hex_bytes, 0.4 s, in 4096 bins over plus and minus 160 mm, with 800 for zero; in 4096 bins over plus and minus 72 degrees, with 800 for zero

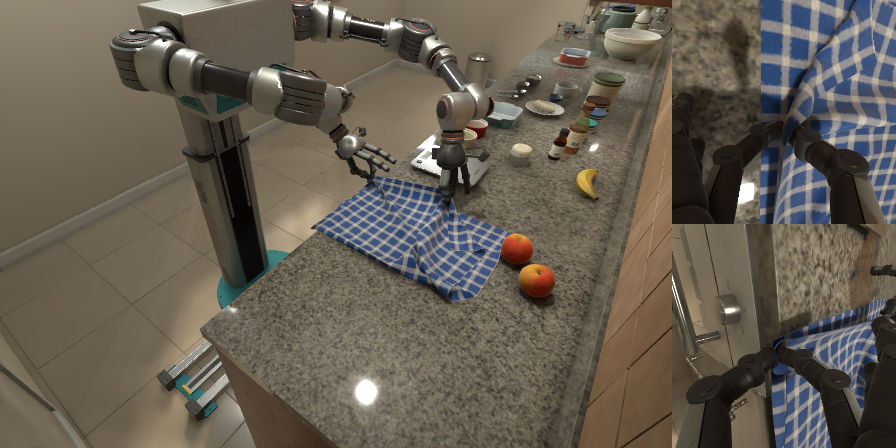R 110 638 974, 63 71 -32, 57 -70 -42, 0, tips 0 -15 143, 23 83 143, 0 -2 145, -23 84 143. L 312 609 818, 4 93 -36, -61 -26 -75, 0, tips 0 8 144, 23 -83 143, 0 -4 147, -23 -83 142. Base. Camera 1569, 0 65 76, 100 0 0

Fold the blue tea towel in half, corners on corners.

82780E7E9800800800A7880074582780088A7928009678448008507BA8067D97DF800800800A4C80090182A8007887A180069884680078D7AF800800800
